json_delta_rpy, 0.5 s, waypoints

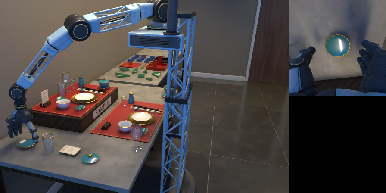R 698 526 66, 2 0 -100, 98 -19 2, 137, tips 0 -82 176, 30 79 178, 0 78 178, -30 79 178. Base. Camera -301 1575 826, 25 -90 -37, -96 -27 2

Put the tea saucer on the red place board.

{"arm": {"position": {"x": 1.9, "y": -2.0, "z": -40.1}, "rotation": {"roll": 0.2, "pitch": -0.1, "yaw": 0.0}, "grip": 0.68, "thumb": {"thumb_x": 0.0, "thumb_y": 13.8, "thumb_z": -0.8}, "index": {"index_x": 0.0, "index_y": -20.4, "index_z": -0.1}, "middle": {"middle_x": 0.0, "middle_y": -21.2, "middle_z": -0.1}, "ring": {"ring_x": 0.0, "ring_y": -20.9, "ring_z": -0.1}}}
